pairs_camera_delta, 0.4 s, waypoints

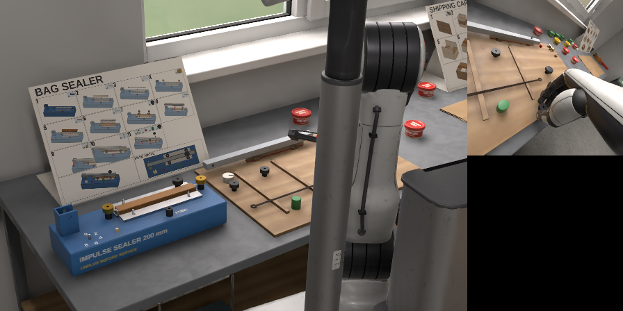R 254 97 1647, -1 88 47, 34 -44 83, 17, tips 21 47 178, 34 85 179, 9 87 179, -14 57 94, -31 56 84. Base. Camera 887, 1 -88 -47

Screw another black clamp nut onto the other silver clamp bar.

position x=+0 y=-5 z=-2 grip=-16 thumb thumb_x=+2 thumb_y=+17 thumb_z=-6 index index_x=-2 index_y=-6 index_z=-3 middle middle_x=-1 middle_y=-6 middle_z=-3 ring ring_x=+0 ring_y=+0 ring_z=-5 little little_x=+1 little_y=+1 little_z=-4 | base forward=+0 left=+0 turn_left=+0.0
